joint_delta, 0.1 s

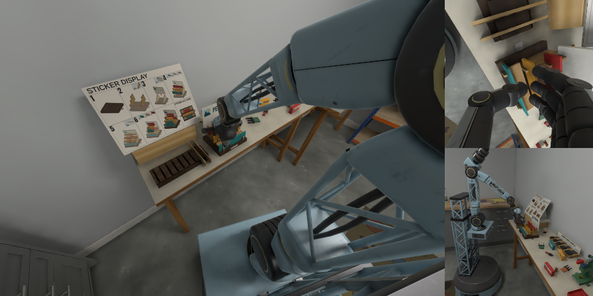R joints -3 -7 3 138 -5 24 10, 538 38 984, 44 0 -90, 90 1 44, 5, tips 0 3 167, 30 32 179, 0 32 178, -30 32 178. Torso joints 358. Base. Camera 16 182 1508, 65 -18 -74, -27 -96 0

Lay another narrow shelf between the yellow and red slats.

R526509572489413526692501t500500500i500500500m500500500r500500500 B500500500
